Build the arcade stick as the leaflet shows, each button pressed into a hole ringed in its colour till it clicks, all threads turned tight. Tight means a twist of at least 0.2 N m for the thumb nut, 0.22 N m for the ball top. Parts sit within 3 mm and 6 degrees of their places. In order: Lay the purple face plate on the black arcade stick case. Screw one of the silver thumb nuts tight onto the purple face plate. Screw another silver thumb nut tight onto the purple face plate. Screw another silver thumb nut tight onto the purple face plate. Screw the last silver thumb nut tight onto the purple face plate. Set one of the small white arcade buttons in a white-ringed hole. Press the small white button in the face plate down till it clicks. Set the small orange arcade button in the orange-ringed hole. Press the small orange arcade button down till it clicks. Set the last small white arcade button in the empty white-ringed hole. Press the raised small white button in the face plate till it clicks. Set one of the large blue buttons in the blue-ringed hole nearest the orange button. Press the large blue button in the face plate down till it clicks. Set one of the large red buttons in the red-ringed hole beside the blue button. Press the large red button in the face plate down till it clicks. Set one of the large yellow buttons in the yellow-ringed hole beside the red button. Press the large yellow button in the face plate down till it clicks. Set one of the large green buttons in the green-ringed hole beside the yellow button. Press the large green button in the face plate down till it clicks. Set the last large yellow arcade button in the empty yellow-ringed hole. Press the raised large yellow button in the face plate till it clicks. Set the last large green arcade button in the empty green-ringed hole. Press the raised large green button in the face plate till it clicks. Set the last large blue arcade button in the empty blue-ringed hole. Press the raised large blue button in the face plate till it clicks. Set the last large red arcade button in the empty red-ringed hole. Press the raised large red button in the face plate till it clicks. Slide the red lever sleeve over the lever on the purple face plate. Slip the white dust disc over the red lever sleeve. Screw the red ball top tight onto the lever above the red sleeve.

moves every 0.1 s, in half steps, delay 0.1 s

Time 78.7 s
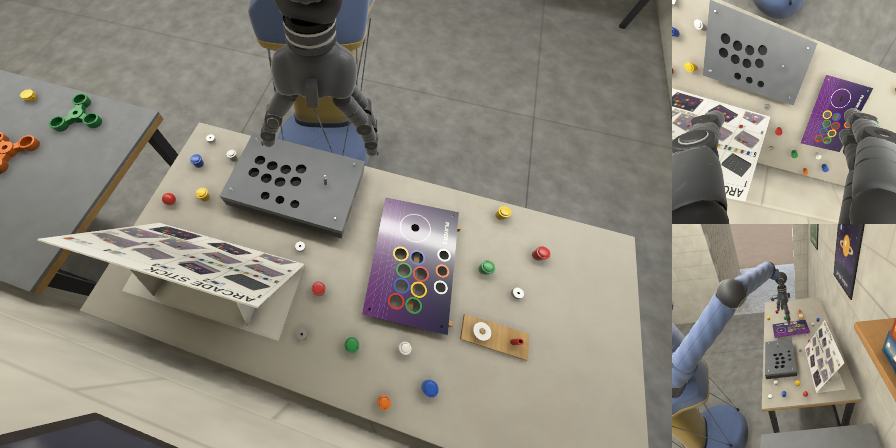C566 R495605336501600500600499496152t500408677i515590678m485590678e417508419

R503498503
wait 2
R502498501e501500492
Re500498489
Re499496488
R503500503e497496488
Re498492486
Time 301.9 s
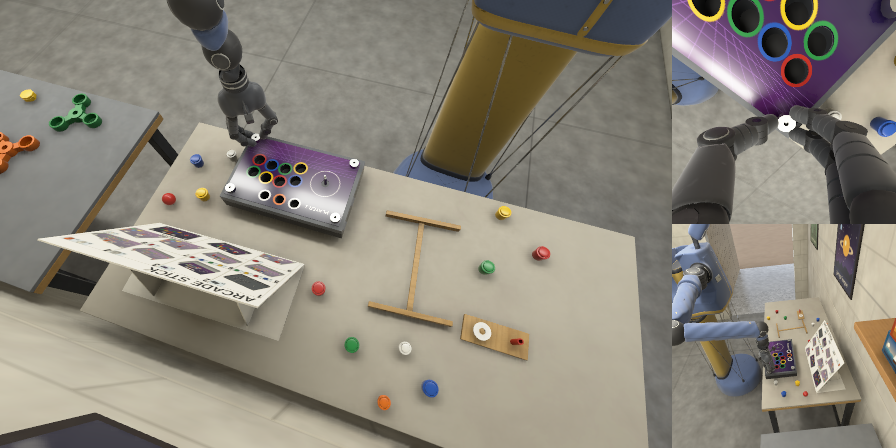C566 R444670391500600500405500468014t500481676i515517677m485518677e443549493

R502492501500476500500t500498500i500502500m500502500
R502492501500456500500t500497500i500503500m500503500
R501492503500432500500t500496500i500504500m500504500e499494502
R503494503501414498500e500494500
R501494503501406498500i500504500m500503500
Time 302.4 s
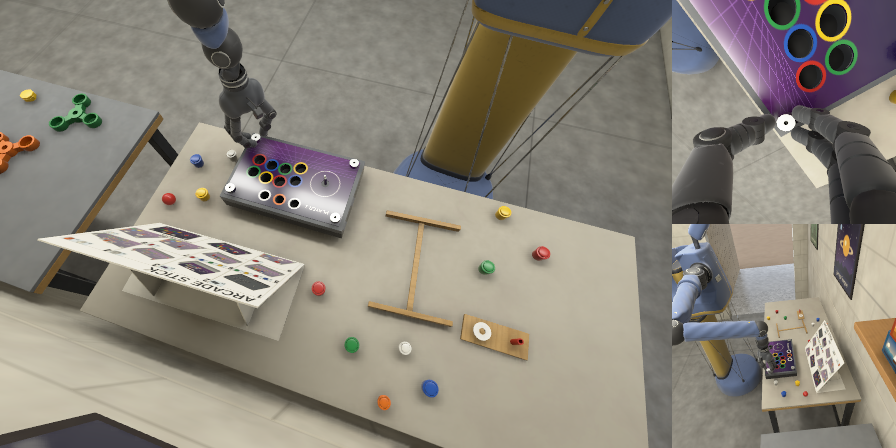C566 R444669392500600500430500428023t500476676i515521678m485522678e443548493

R501498503500404500500t500499500
R499496502498402499500t500499500m500502500
R501496503500402500500i500502500
R502496501500404500500i500501500
R501498498500404500500t500499500
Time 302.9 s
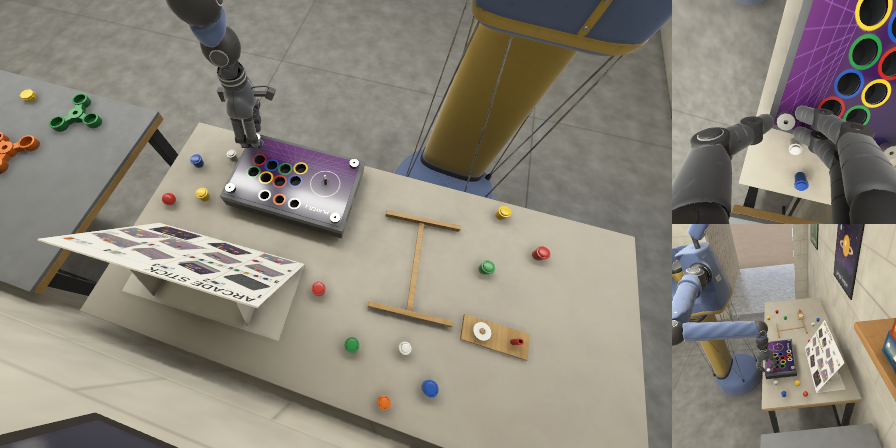C566 R443669392500600500511500401027t500475676i515524678m485524678e444548494

R500496500500404500500e498494499
R500496500500402500500
R501496498500402500500
R502498501501404498500
R502496501500402500500
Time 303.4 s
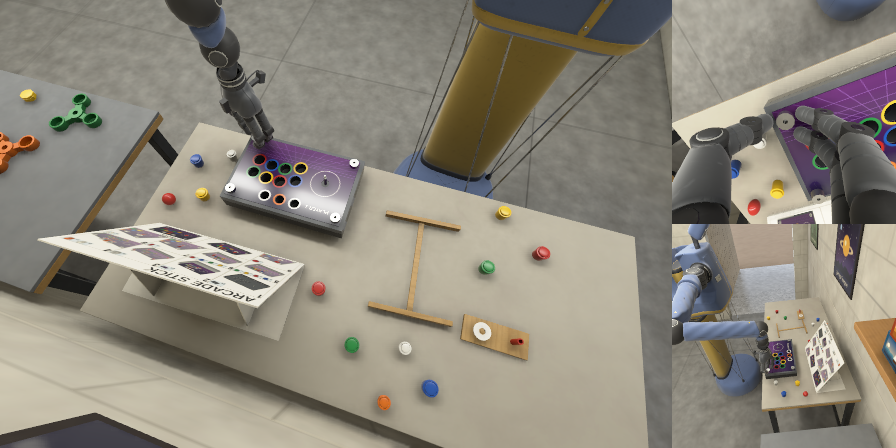C566 R443669391500600500584500445028t500474676i515524678m485525678e443547493

R503496499500402500500
R503496499500402500500
R503496497500404500500e498496495
R503496499500404500500
R503496497498402499500
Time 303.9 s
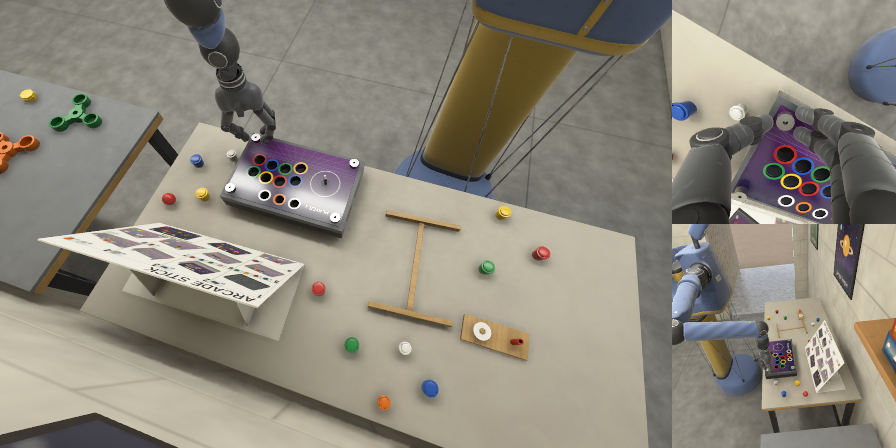C566 R443669391500600500595500531028t500474676i515524678m485525678e443547493

R504498500500404500500
R504496500500404500500
R504496500500402500500
R504498502501402498500e498494499
R504498502501404498500
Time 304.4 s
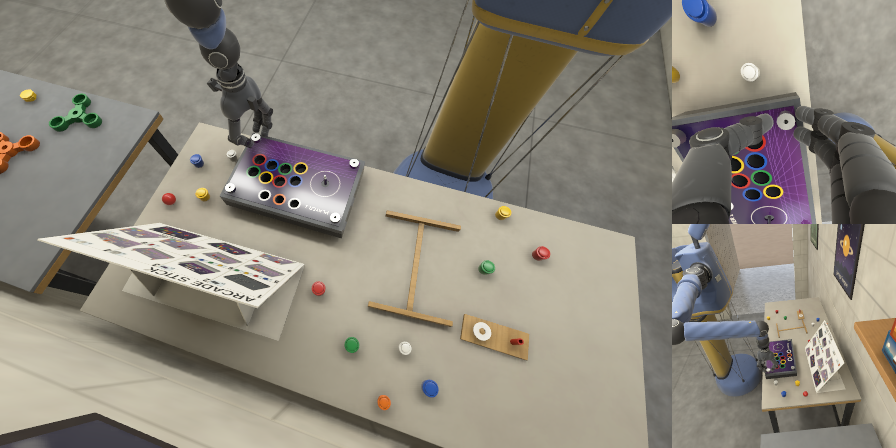C566 R443669391500600500545500589028t500474676i515524678m485525678e443547493

R504496500498404499500
R505496502498402499500
R505496502500402500500
R506496501500402500500
R504498500500404500500
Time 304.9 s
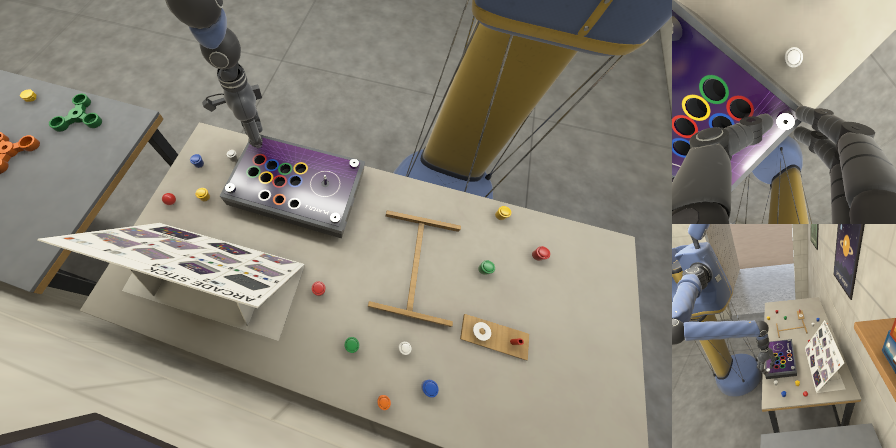C566 R444669391500600500459500591028t500474676i515524678m485525678e443547492

R503496503500404500500
R505496504500404500500e498494499
R505498502498416499500
R504502502498434499500
R503504503500460500500
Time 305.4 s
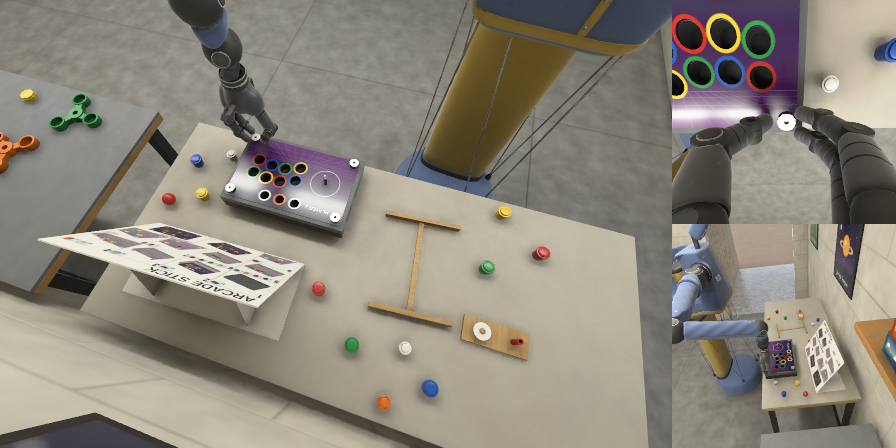C566 R444670391500600500404500527028t500474676i515524678m485525678e443546493

R502500501500484500500
hold
hold
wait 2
R502496501500502500500t500506500i500494500m500494500
R502496501500504500500t500502500i500499500m500500501
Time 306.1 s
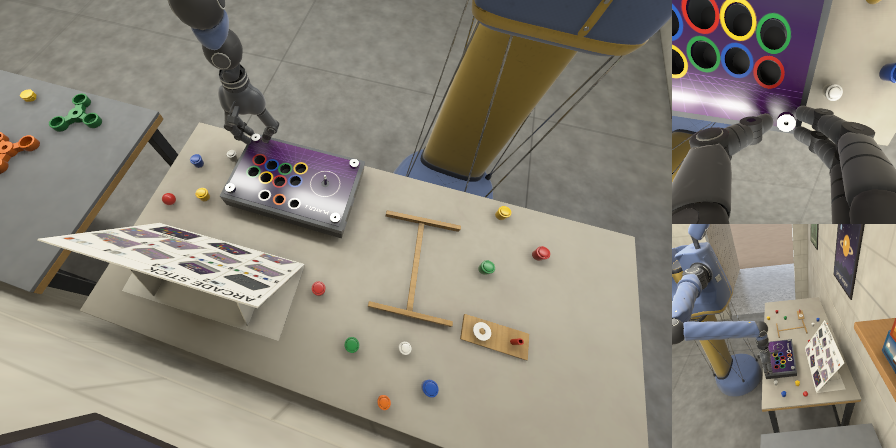C566 R444670391500600500402500521027t500474676i515524678m485524678e443546493

R504496500500508500500t500503499i500497499m500498499
R504496500500512500500t500502500i500497500m500497500
R503496499500532500500t500503500i500496500m500495500
R502496501502556501500t500503501
R502496501502578501500t500503501i500496500m500495500
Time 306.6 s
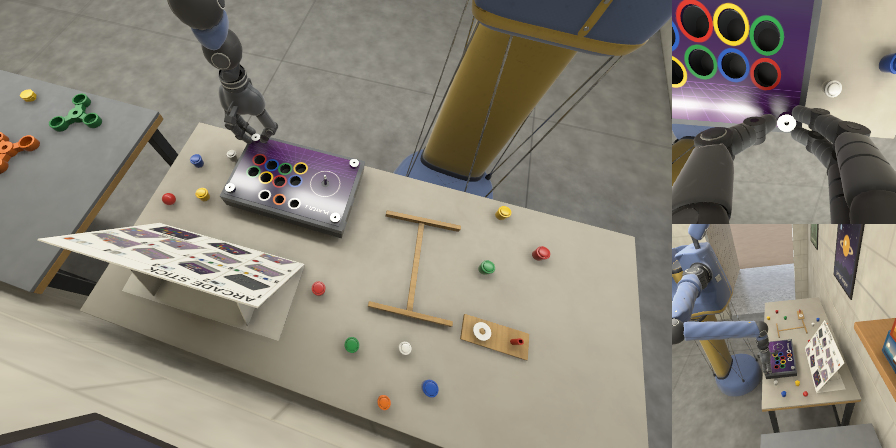C566 R444670391500600500406500533018t500479676i515519678m485520678e443546493

R501496498499592502500t500499500i500501500m500499500
R500498500499600502500t500502499i500498499m500498499
R502498501499600502500t500506497i500496498m500496498e498498495
R502498501500600500500t500509496i500494498m500493497
R501496498500600500500t500508497m500494498
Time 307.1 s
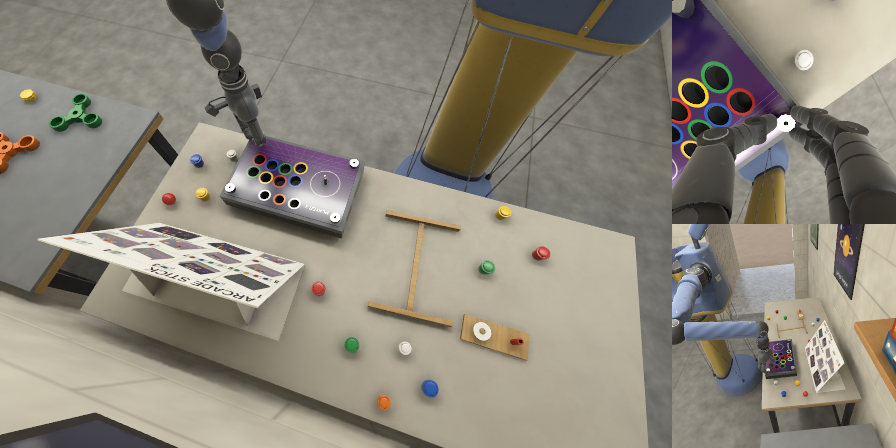C566 R444670391500600500467500595015t500480676i515518677m485518678e443547492

R500496500500600500500
R500496500501600503500
R501496503501602503500
R501496503500600500500
R501496503500600500500
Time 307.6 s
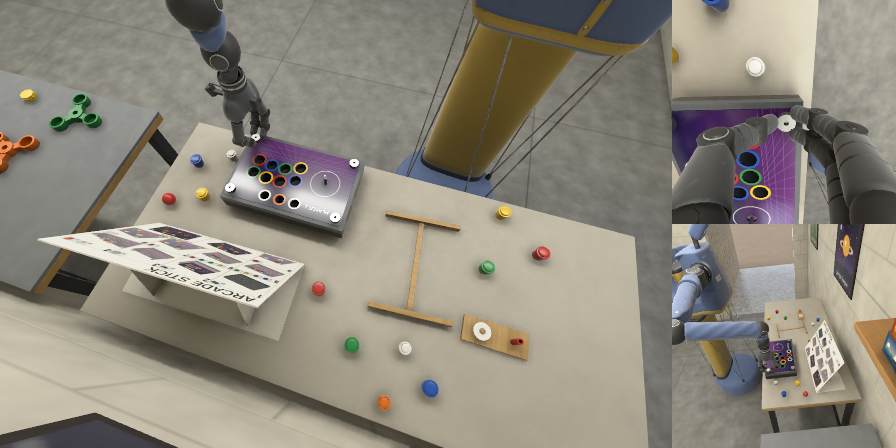C566 R443670391500600500555500583014t500481676i515517677m485517678e443548492

R501496503500600500500e498494499
R501496503499600502500
R501496503501602503500
R503496503502600501500
R503496503500598500500
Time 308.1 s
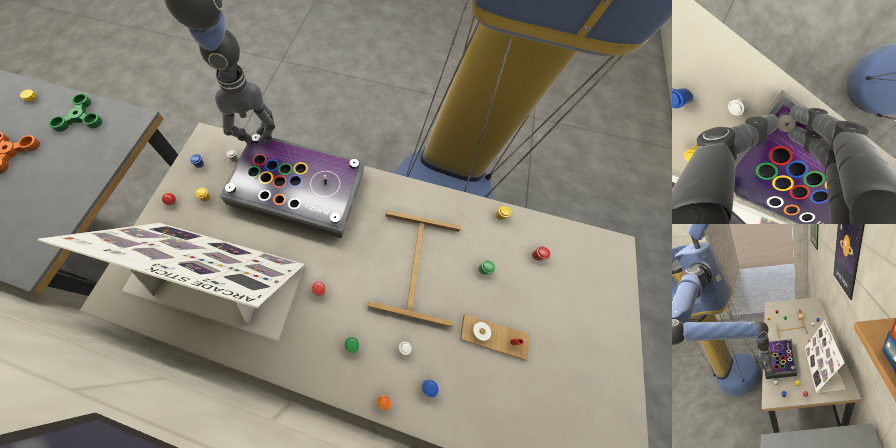C566 R443670391500600500600500508013t500481676i515517677m485517678e443547492

R503496503499600502500
R505496504499602502500
R505496502500602500500
R505496502500598500500
R505496502500598500500
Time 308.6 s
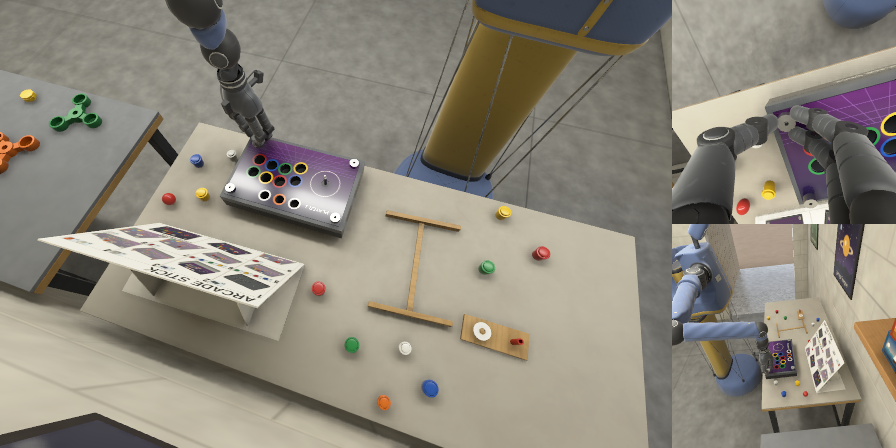C566 R443670392500600500567500426013t500481676i515517677m485517678e443548494

R505496502500596500500e498496499
R506496501502598501500
R506496501502596501500
R506496501500596500500
R506496501499596502500
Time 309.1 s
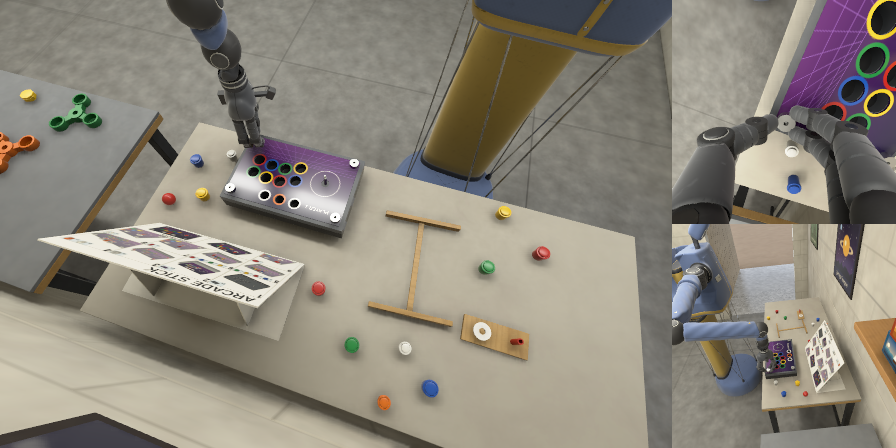C566 R443671392500600500494500400013t500481676i515517677m485517678e443548493

R506496501499596502500
R504496500500596500500
R505496498500594500500
R505496498500584500500e498496495
R504496500500568500500
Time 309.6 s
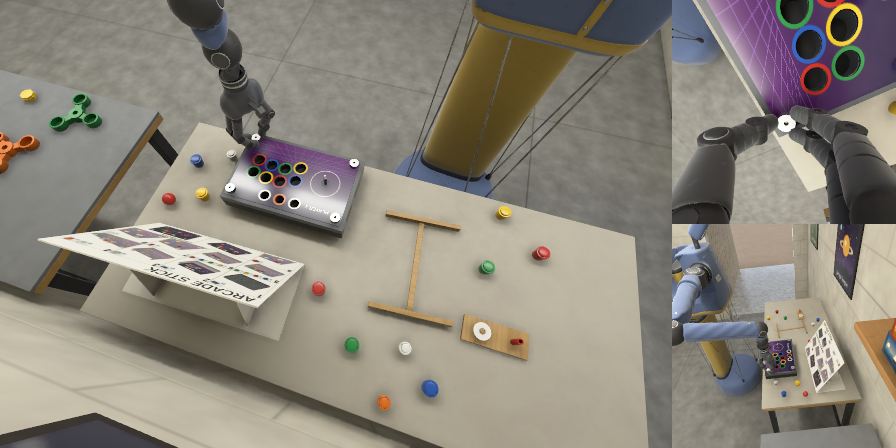C566 R444671392500600500416500446013t500481676i515517677m485518678e443548493

R504496500500542500500
hold
hold
R502494501500496500500t500506498i500496499m500495498
R502492501500488500500t500502499i500498499m500498499
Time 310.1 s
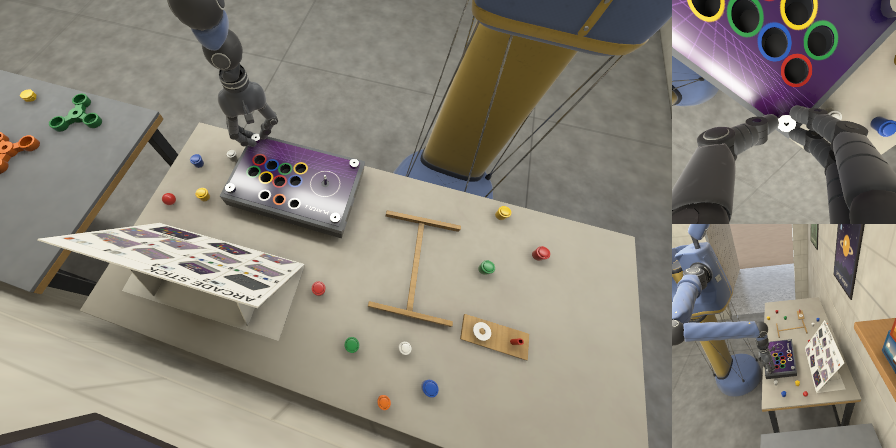C566 R444671391500600500405500469013t500481676i515517677m485518678e443548493

R502492501500470500500t500499500i500501500m500501500
R502490501500450500500t500498500i500502500m500502500
R502492501500428500500t500497500i500503500m500503500
R501494503500412500500t500496500i500504500m500504500
R501496503500406500500m500504500
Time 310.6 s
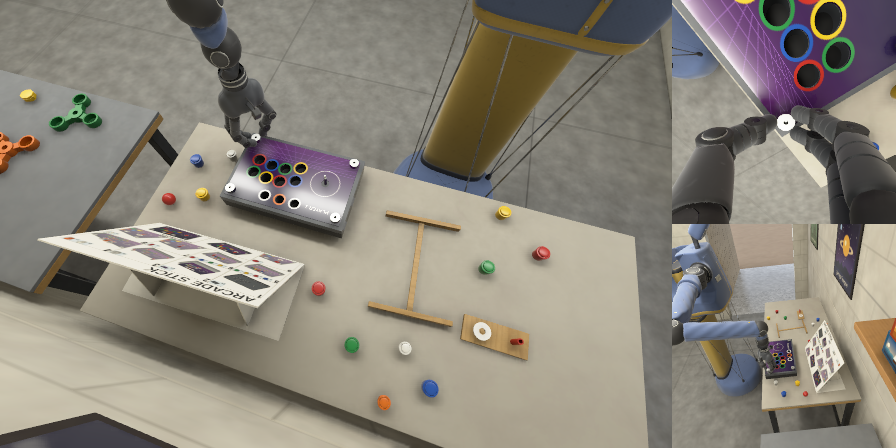C566 R444670392500600500427500432019t500478676i515520678m485520678e443548493

R501496503500404500500i500503500m500503500
R501496503498402499500t500498500m500502500
R499496502500404500500i500502500e498494499
R500496500500402500500
R501496498500404500500
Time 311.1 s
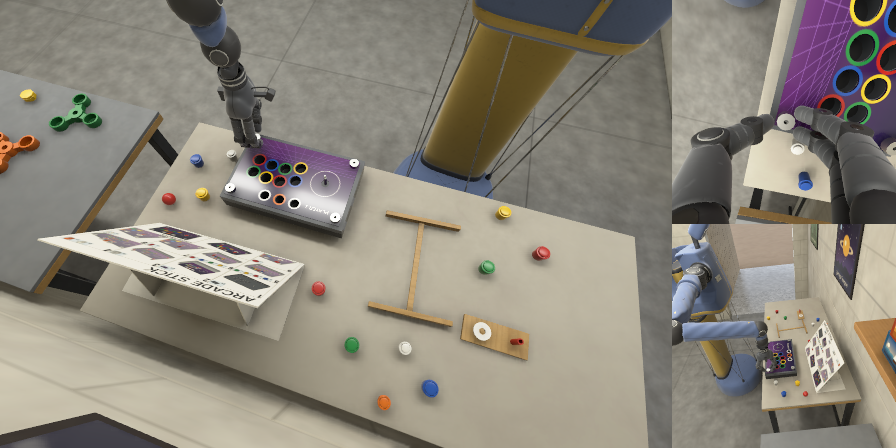C566 R443669392500600500505500400026t500475676i515523678m485524678e443547494

R501498503501402498500
R502496501500402500500
R501496498500404500500
R501496498500404500500
R501496498500404500500
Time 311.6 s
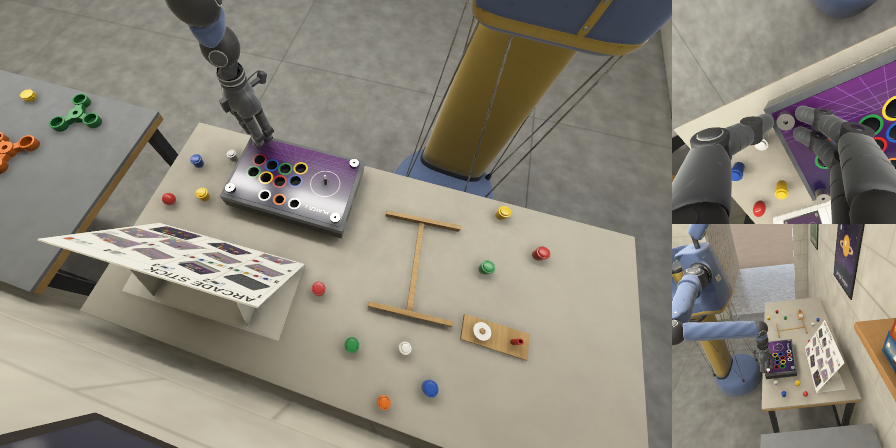C566 R443669392500600500581500441027t500475676i515524678m485524678e443548493

R503496499500404500500e498494499
R503498499500402500500
R503496497498402499500
R504498500501404498500
R503496499500404500500
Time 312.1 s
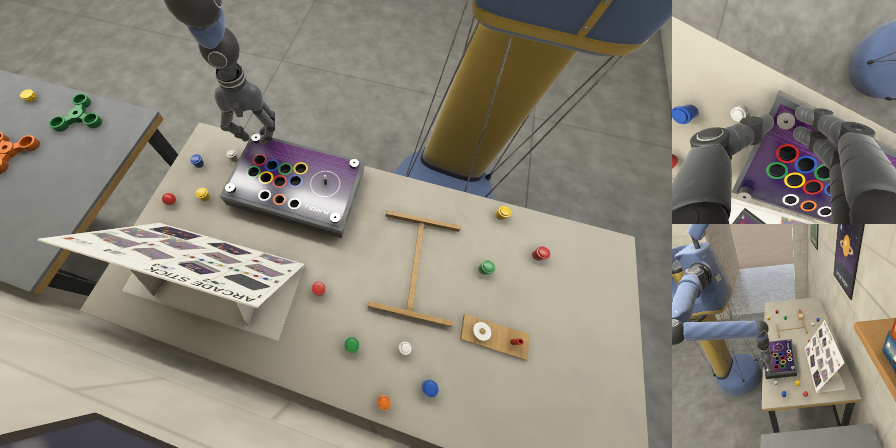C566 R443669391500600500599500517027t500475676i515524678m485524678e443547493

R503496499500404500500
R504496500500404500500
R504496500500404500500e498496495
R504498500498404499500
R504496500498402499500
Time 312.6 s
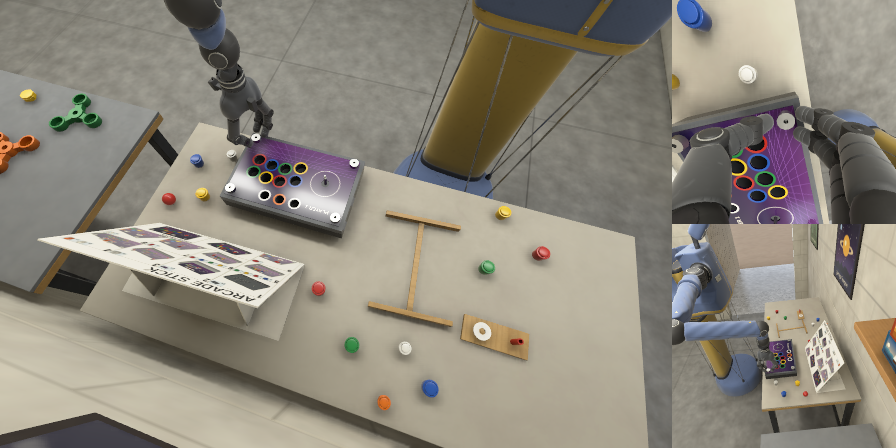C566 R443669391500600500542500591027t500475676i515524678m485524678e443547492

R505496502500404500500
R505496502500404500500
R505498502500404500500
R505496502500402500500
R504496502501404498500e498494499
